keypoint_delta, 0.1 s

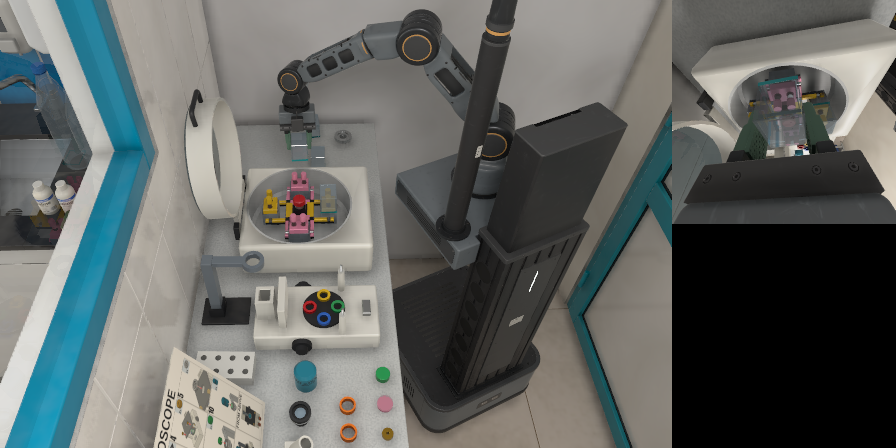R -107 1004 1196, 2 98 -21, 100 0 6, 44. Base. Camera 1228, 0 75 67, 100 0 0

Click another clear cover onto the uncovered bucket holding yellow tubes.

R469501449509501502490501499 B500500500
